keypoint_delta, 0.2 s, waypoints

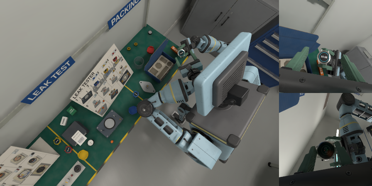R 313 748 465, -65 -38 -67, 48 48 -73, 44. L 302 687 404, -21 29 94, 86 -39 31, 78. Base. Camera 1003, 6 97 25, 100 -6 0

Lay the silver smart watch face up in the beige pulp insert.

R500500500502502497498498503 L502510511500500500500500501
